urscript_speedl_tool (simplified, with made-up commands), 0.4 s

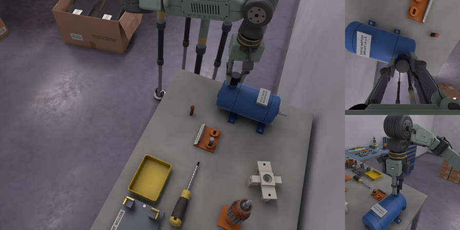R 218 611 535, 0 100 0, -99 0 10, 28. Camera 768, 3 84 54, 100 -4 0

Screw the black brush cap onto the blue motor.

speedl(in_tool([-0.002, 0.000, 0.000, 0.01, 0.01, 2.20]), a=5)
rq_move(253)
